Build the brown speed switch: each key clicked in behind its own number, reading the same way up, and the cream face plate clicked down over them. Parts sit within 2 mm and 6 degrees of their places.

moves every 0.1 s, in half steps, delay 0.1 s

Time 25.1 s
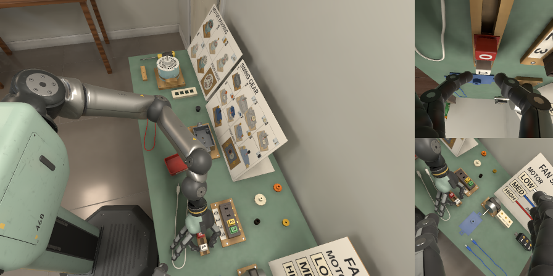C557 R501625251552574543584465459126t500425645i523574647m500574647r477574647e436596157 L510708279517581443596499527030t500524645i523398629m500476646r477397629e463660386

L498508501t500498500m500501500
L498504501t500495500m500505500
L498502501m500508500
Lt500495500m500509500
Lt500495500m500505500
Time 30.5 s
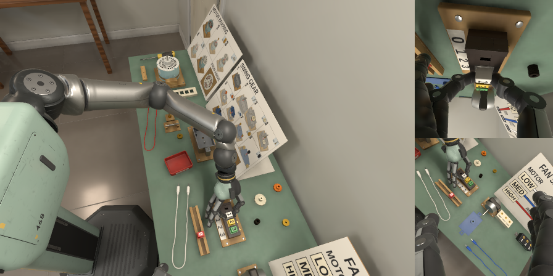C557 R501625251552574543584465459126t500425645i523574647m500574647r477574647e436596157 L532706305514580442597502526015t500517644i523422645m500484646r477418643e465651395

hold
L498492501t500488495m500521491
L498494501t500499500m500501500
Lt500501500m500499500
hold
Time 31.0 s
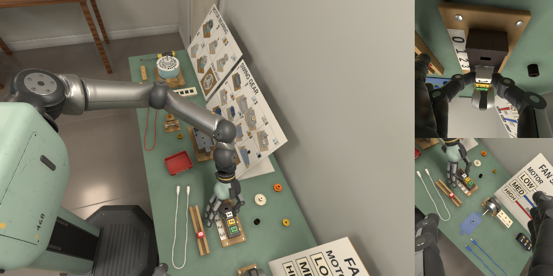C557 R501625251552574543584465459126t500425645i523574647m500574647r477574647e436596157 L532706305514580442597502526019t500519645i523422645m500482647r477418643e465651395

Lt500500499m500500499
L498500501t500501499m500500499
Lt500504499i500498499m500496499r500499499
Lt500506500i500487493m500495500r500490494
Li500482489r500487492
L498490501t500503501i500482488r500487491
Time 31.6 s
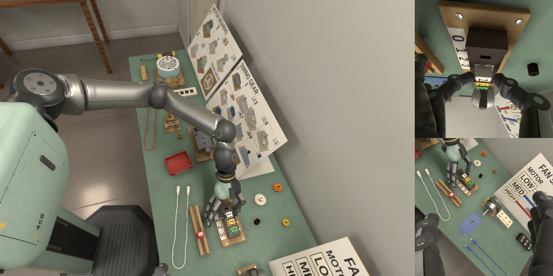C557 R501625251552574543584465459126t500425645i523574647m500574647r477574647e436596157 L532706305514580442597502526028t500524644i523412640m500477646r477410639e465651395

L498472501r500491493
L487462494i500492494r500493494
L464468481i500495496r500491493
L443484467501500498500
L429498458501498496500i500499499r500496496
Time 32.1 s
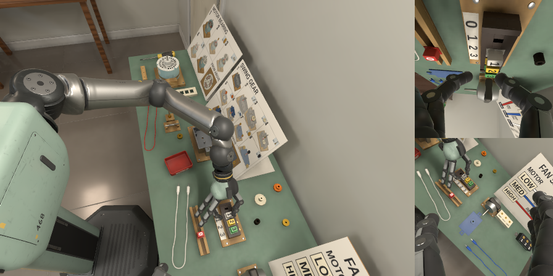C557 R501625251552574543584465459126t500425645i523574647m500574647r477574647e436596157 L525699301515580442597501526031t500525645i523398630m500477646r477399631e464650396

L422510454
L422522454i500499499
L435524460
L454520472i500498498
L471514485
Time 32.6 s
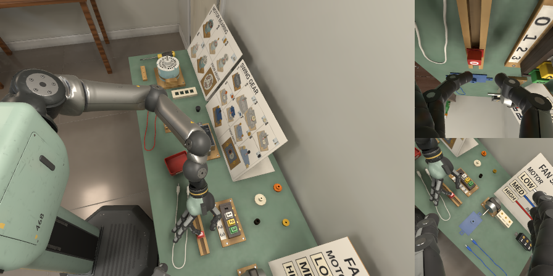C557 R501625251552574543584465459126t500425645i523574647m500574647r477574647e436596157 L508704290517580443596499527031t500525645i523399631m500476646r477398629e460658396

L487504496
hold
hold
Li500497497
hold
hold
L499498502
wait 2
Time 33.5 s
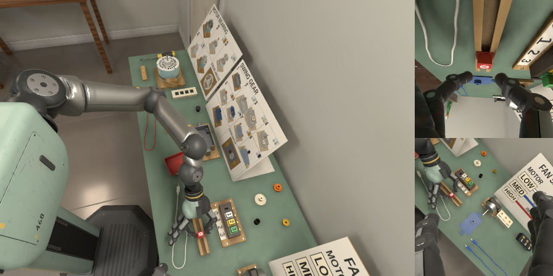C557 R501625251552574543584465459126t500425645i523574647m500574647r477574647e436596157 L507705290516580443596500527031t500525645i523399631m500476646r477398629e459658396

hold
L498508501
L498518501502500499500
L499520502
L500516500
L498514501
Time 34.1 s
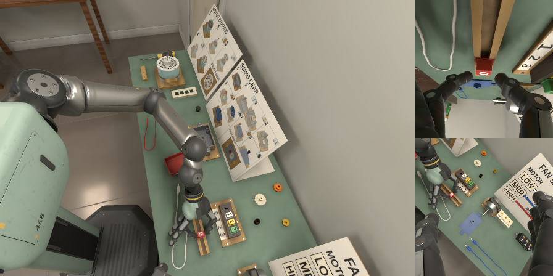C557 R501625251552574543584465459126t500425645i523574647m500574647r477574647e436596157 L507708290517581443596499527031t500525645i523399631m500476646r477398629e458660395

L498508501t500499500i500498498m500501500
L498504501t500495500m500504500
L498502501t500492500m500508500
Lt500495500m500510500
Lt500495500m500504500
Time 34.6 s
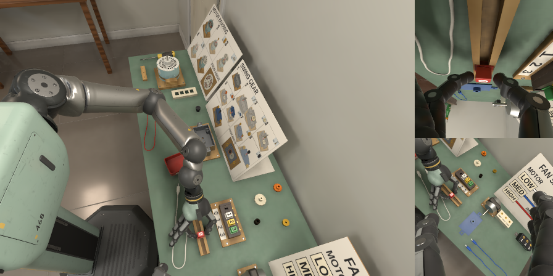C557 R501625251552574543584465459126t500425645i523574647m500574647r477574647e436596157 L507711290517581443596499527021t500520645i523400632m500481646r477398629e458660395

Lt500499500m500501500
Lt500490496i500499499m500514494r500502502
Lt500481492i500502501m500529486r500505504
L498488501t500475487i500505504m500537478r500506505
L499476502t500476488i500506505m500536479r500506505
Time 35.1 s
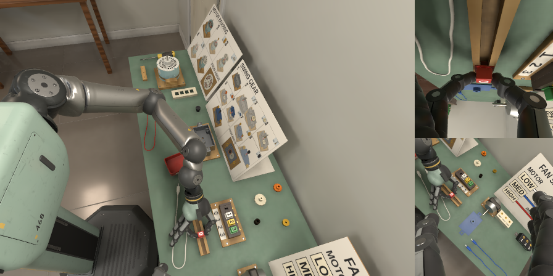C557 R501625251552574543584465459126t500425645i523574647m500574647r477574647e436596157 L507710290517581444596499527016t500518644i523403634m500484646r477401632e458660395

L501458502t500476488i500505503m500536479r500506505
L506446508i500503502r500507505
L525454528i500502502r500507504
L548472549i500506503r500507504
L561488562i500504502r500507504
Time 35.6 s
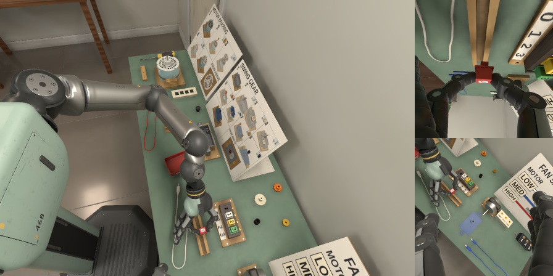C557 R501625250552574543584465459126t500425645i523574647m500574647r477574647e436596157 L511700294517581444596499527015t500517644i523409639m500484646r477411639e461654398

L564494565i500501501r500507504
L561498564r500507504
L553500553r500507503
L540504541
L528506531
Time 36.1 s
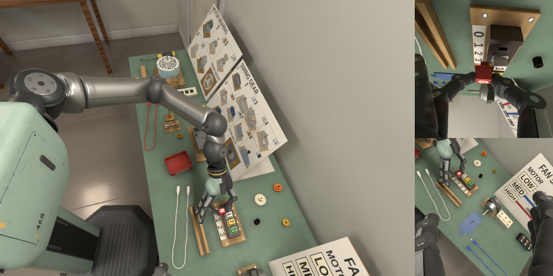C557 R501625251552574543584465459126t500425645i523574647m500574647r477574647e436596157 L527700309516581443596499527015t500517644i523413642m500484646r477420644e462649401

L514504517
L503500505
L498498499499500498500
hold
hold
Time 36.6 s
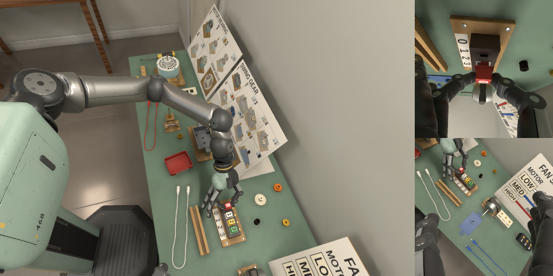C557 R501625251552574543584465459126t500425645i523574647m500574647r477574647e436596157 L530701312517580443596499527015t500517644i523413641m500484646r477422644e462649401

L498498501
hold
L498500501499500502500
L498504499
L498508499499500504500
L500508500498500506500
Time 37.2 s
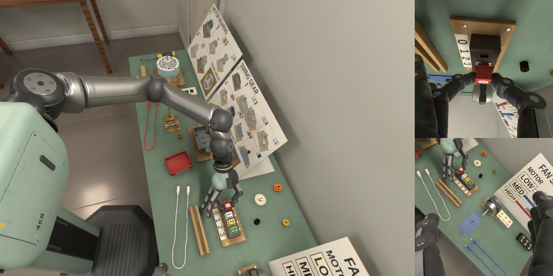C557 R501625251552574543584465459126t500425645i523574647m500574647r477574647e436596157 L530702312516580443596500527015t500517644i523413641m500484646r477422644e462649400

L500508500
L498508499
L498508501
L498508501
L498506501
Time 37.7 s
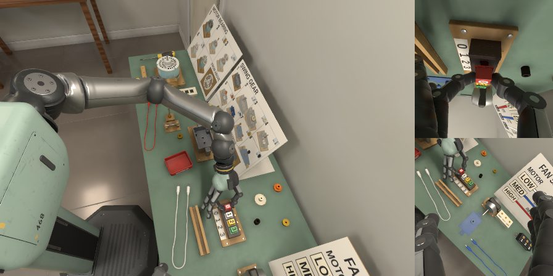C557 R501625251552574543584465459126t500425645i523574647m500574647r477574647e436596157 L530704312514580442596502527015t500517644i523413641m500484646r477422644e462650400

L498504501
hold
hold
hold
L498506501
L498512501
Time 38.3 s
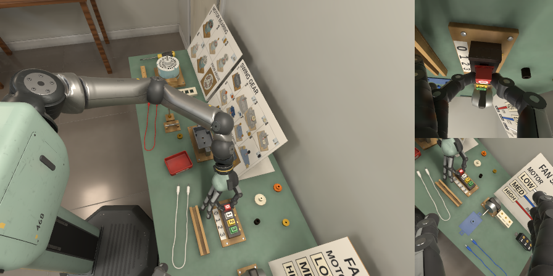C557 R501625251552574543584465459126t500425645i523574647m500574647r477574647e436596157 L530705312514580442596502527015t500517644i523413641m500484646r477422644e462650400

L498516499
L498514499
L498514501
L499510502
L498500501
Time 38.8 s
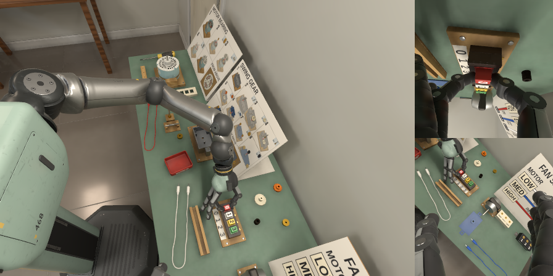C557 R500625251552574543584465459126t500425645i523574647m500574647r477574647e436596157 L530707312515580442596502527015t500516643i523413641m500484646r477422644e462651399

L498492501
L498490501
hold
Lt500477490m500537478r500500501
hold
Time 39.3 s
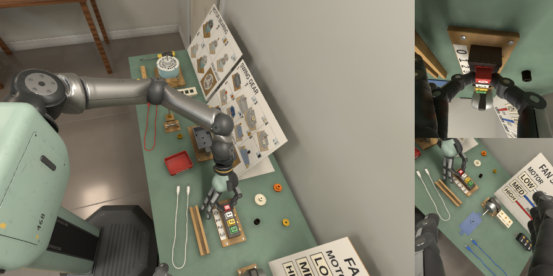C557 R501625251552574543584465459126t500425645i523574647m500574647r477574647e436596157 L530706312514581442596502527015t500517644i523413641m500484646r477422644e462651399

L500492500500500500500t500481492m500530485
Lt500488497i500501500m500524491r500501501
Lt500511506i500504502m500498503r500502501
Lt500540507i500508504m500470506r500503501
Lt500549503i500509503m500452502r500504501
